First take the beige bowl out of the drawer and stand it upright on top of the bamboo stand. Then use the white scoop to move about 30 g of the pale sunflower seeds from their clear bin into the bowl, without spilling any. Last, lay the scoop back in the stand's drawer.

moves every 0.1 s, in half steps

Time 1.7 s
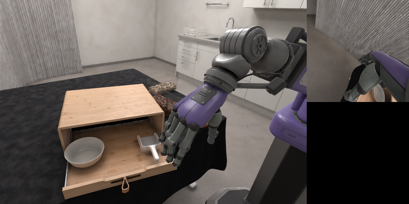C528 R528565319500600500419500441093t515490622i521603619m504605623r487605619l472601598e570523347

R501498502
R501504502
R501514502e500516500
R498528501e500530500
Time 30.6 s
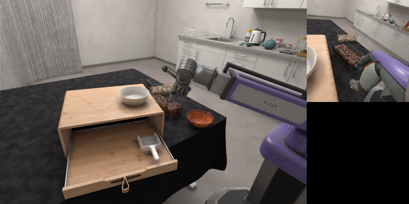C528 R530597440466593513548506587038t515520622i523574623m506574623r492531578l482532570e561557404

R482518390494516518500
R478528390495516519500
R471536395495518517500
R465540397497522515500
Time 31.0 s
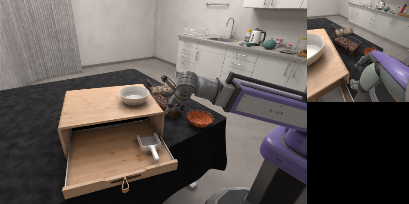C528 R525604418456588516558514580038t515520622i523574623m506574623r492531578l482532570e559561386

R461542401500528510500
R456544405502532506500
R451544409504536502500
R453544417504536499500
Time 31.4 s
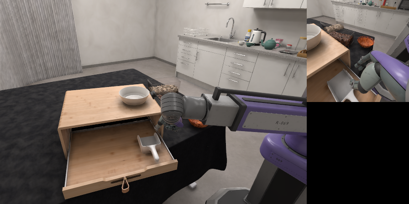C528 R516613399458586530576515564038t515520622i523574623m506574623r492531578l482532570e545569368

R455544426505534496500
R461544437503530495500
R471542457502522496500
R483536475500514497500
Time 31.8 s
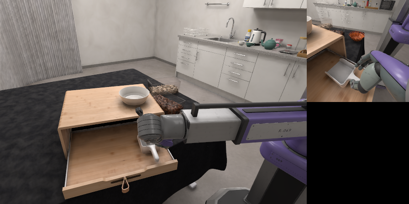C528 R509622388467585540587511548038t515520622i523574623m506574623r492531578l482532570e528578356

R494520492
R499506498
hold
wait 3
R502500503
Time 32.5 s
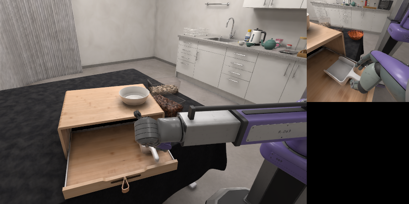C528 R508624387468586540588511547038t515520622i523574623m506574623r492531578l482532570e526580355

hold
hold
R501498502
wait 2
R500506500500502497500
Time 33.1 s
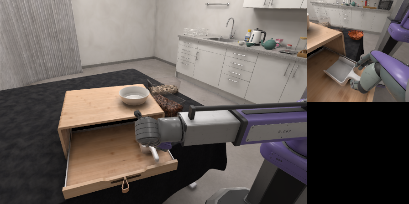C528 R509624387468586540588511547038t515520622i523574623m506574623r492531578l482532570e526580356

R500516500500504497500
R500528500502506496500
R502534499503506495500
R500534500502504496500
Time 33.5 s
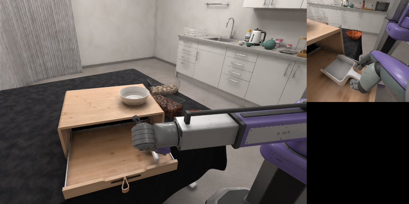C528 R509629387472586543590507544038t515520622i523574623m506574623r492531578l482532570e524586355

R500530500502504496500t500503500i500499500m500499500
R501522502t500506500i500495500m500496500
R500514500500502497500t500506500
Rt500505500i500495500m500496500
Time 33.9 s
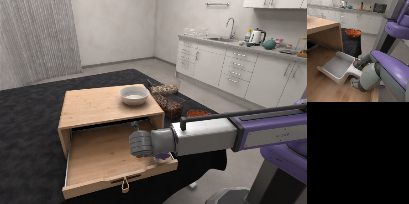C528 R509634387475586544590505542032t515524622i523571623m506572623r492531578l482532570e522590355

R500502500t500505500i500495500m500496500
Rt500504500i500495500m500496500
Rt500505500i500495500m500496500
Rt500505499i500494499m500496500
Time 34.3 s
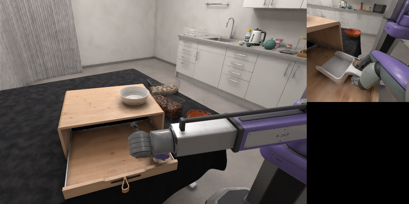C528 R509635387476586544591504542020t515530622i523565623m506566623r492531578l482532570e522591355

Rt500502500i500499500m500496500
Rt500500499m500496500
Rm500496500
Rm500496500
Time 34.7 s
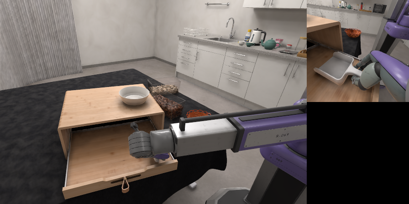C528 R509635387476586544591504542018t515530622i524565623m506561623r492531578l482532570e522591355

Rm500496500
Rm500495500
Rt501503499i500497499m500499499
R503498500t501510497i499493499m500497498r500499497l501500498
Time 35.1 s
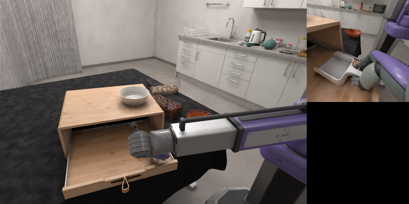C528 R509635387476586544591504542016t515530622i523564623m506558623r492531578l482532570e522591355

R507484499498496501500t502517495i499491498m500494497r500499496l501499496
R513466497497490502500t502518494i499491498m500493497r500499496l502499496
R523444487498482504500i499491498m499492497r500499496l502499496
R531428478499474506500t502517494i499490498r500499496l502499496
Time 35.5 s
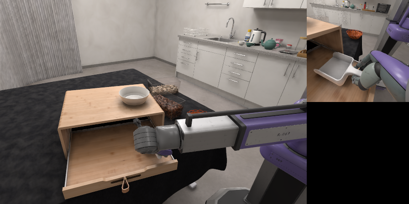C528 R511629386471587541587506548013t515532621i524562623m506558622r492530574l483531566e527585354

R539416472502470509500r500499496l501499496
R543410471503466510500r500499496l501499496
R545404480503464508500r500499496l500500496
R545400493502466503500r500499496
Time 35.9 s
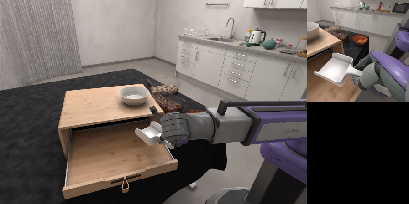C528 R519610380457584533572510568012t514532622i524561623m506557622r492529570l484530561e547569349

R544404517502470499500t503518493r500499496l500500498
R542410541499474493500r500499496l500501498
R539422566499480488500
R534436585498484484500
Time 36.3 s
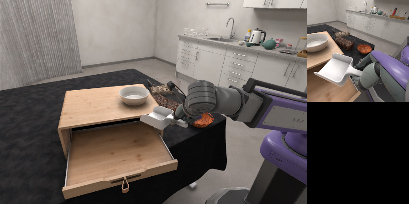C528 R528591387455587523558508581012t514532622i524561623m506557622r492528566l483531557e560554357

R528452597496488482500m500494497r500501498
R527464603496490482500
R524474606496490482500
R522480610495490484500
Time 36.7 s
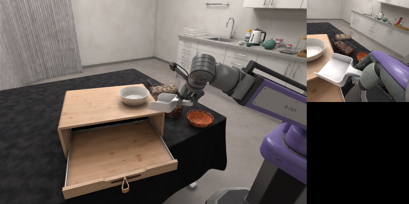C528 R534583408465593516551505586012t514532621i524561623m506557622r492529565l483531557e564546375

R521488611495490487500
R521492611496490488500
R521494611497490490500
R519496612497488490500
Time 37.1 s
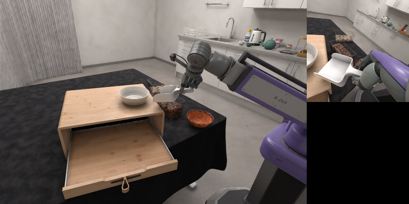C528 R539581431473596509544504590012t514532621i524561623m506557622r492529565l483531557e566543396

R519498612498486491500
R519498612499484493500
R519498612501484494500
R518500610500482497500
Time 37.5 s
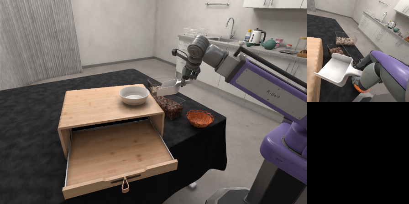C528 R543581454478598504534504594012t514532621i524561623m506557622r492529565l483531557e569541416

R516502612500482497500
R515504613500482497500t504518493i498491498r499500498
R515504613502480496500
R513504611502480496500
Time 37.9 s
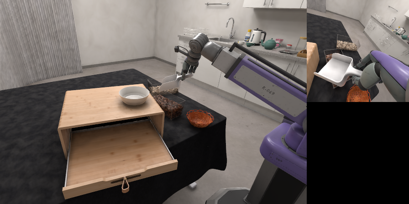C528 R546582477481598500520504598012t514532621i524561623m506557622r492529564l483531557e574541436

R512506613502482496500
R511508611501482494500
R511510611501482494500
R508510611501482494500
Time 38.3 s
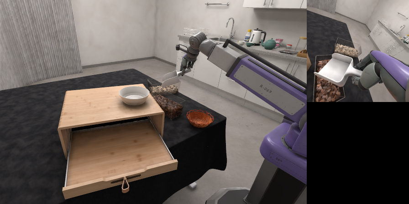C528 R549583500485599497506504600012t514532621i524561623m506557622r492529564l483531557e576542458

R509510612502480493500
R508510611502480493500
R509510609503480495500
R511510611503480495500
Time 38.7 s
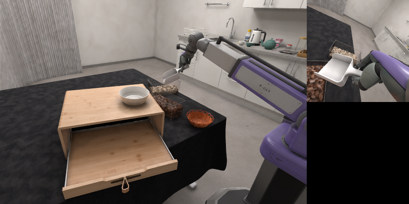C528 R551586524491599495491504600012t514532621i524561623m506557622r492529564l483531557e577542480

R511508611502480496500
R509508609501480494500
R511510611502480493500
R511510611503480495500
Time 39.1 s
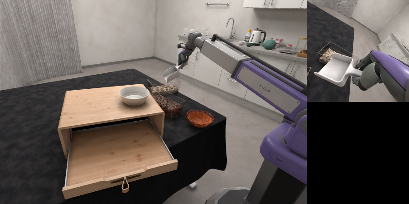C528 R554588547497600495476504597012t514532621i524561623m506557622r492529564l483531557e579543503

R511508608503480495500
R510510607505480496500
R509512602505482496500
R509514592503484498500
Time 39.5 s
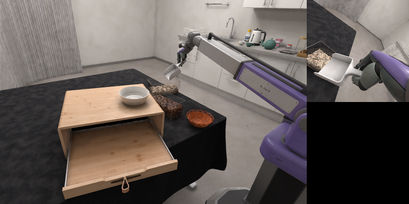C528 R556590570501600497462504592012t514532621i524561623m506557622r492529564l483531557e581544525

R507518568503488498500
R504522540502492499500
R502514519
hold
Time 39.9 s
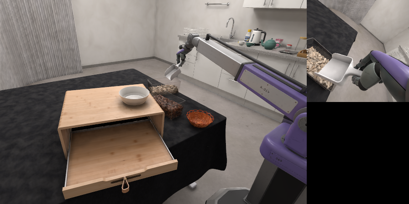C528 R557594581503600497456504590012t514532621i524561623m506557622r492529564l483531557e582547536

R499498498
hold
Rt505518493
hold
hold
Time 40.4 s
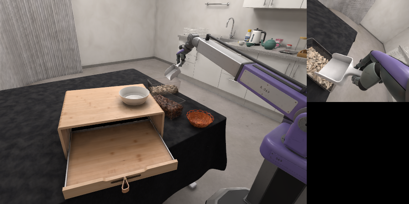C528 R557594581502600498456503590012t515532621i524561623m506557622r492529564l483531557e582548536

hold
R499498496
R498496494
hold
hold
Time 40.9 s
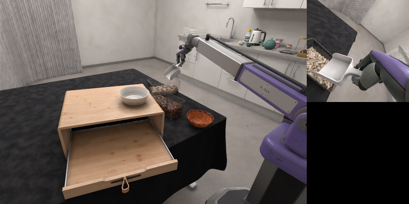C528 R557594580502600498456503590012t515532621i524561623m506557622r492529564l483531557e582547536

R500498497
hold
R500506497500502500500
R500524497496508501500
R499548498493512501500
R496568498491512502500
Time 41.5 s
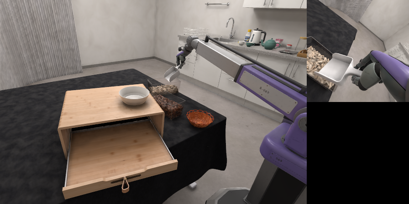C528 R557599580502600495461506592012t515532621i524561623m506557622r492529564l483531557e581552536

R491572495493510501500
R485562491
R483546491
R484532492500500503500
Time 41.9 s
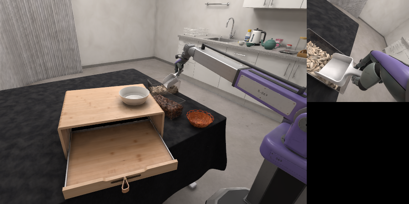C528 R554613579501600491465509593012t515532621i524561623m506557622r492529564l483531557e578563536

R484520492
R485516491498500504500
R485514491499500506500
R487514493499500506500
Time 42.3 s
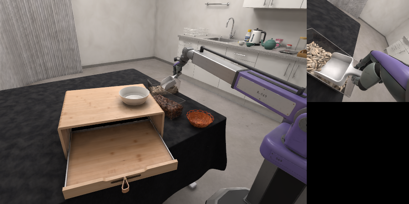C528 R551617578498599490465509593012t515532621i524561623m506557622r492529564l483531557e577567536

R487512493499500506500
R488512494498500507500
R489510493498500507500
R489510493498500507500
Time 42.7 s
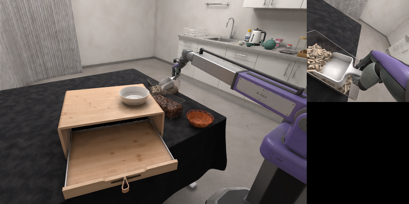C528 R548620577494599489464508593012t515532621i524561623m506557622r492529564l483531557e576570536

R489510493498500507500
R488508494498500507500
R488506494498500507500
R488506491496500508500t503518493m500495498
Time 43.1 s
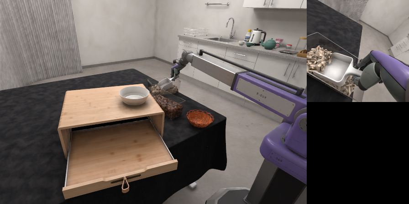C528 R546622576489598487464508593012t515532621i524561623m506557622r492529564l483531557e576573536

R488508491496500508500
R488506491498500507500
R487506493498500507500
R487504493496500508500
